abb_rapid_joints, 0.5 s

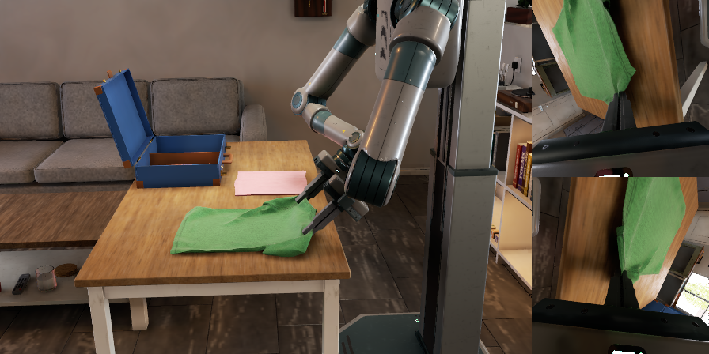R joints 36 25 -120 122 -22 -103 15, 346 -93 42, 72 1 -69, 68 14 71, 3. L joints 29 37 -112 125 -29 -95 8, 344 155 43, 72 0 -69, -69 14 -71, 3. Torso joints 847. Base. Camera 472 1636 701, -1 -95 -32, -100 2 -2
T_ROB_R: MoveAbsJ [36.2,25.5,-119.6,122.2,-22.0,-103.1,14.9], vmax, fine, tool0;
T_ROB_R: g_MoveTo 2.6;
T_ROB_L: MoveAbsJ [29.4,37.0,-111.8,125.3,-28.9,-95.4,8.5], vmax, fine, tool0;
T_ROB_L: g_MoveTo 2.6;
Set_torso [847.0];
Set_base [0.0,0.0,0.0];

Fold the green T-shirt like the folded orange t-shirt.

T_ROB_R: MoveAbsJ [36.2,25.5,-119.6,122.2,-21.9,-103.1,14.9], vmax, fine, tool0;
T_ROB_R: g_MoveTo 17.6;
T_ROB_L: MoveAbsJ [29.3,37.0,-111.7,125.3,-28.9,-95.4,8.7], vmax, fine, tool0;
T_ROB_L: g_MoveTo 17.6;
Set_base [0.0,-0.1,0.0];
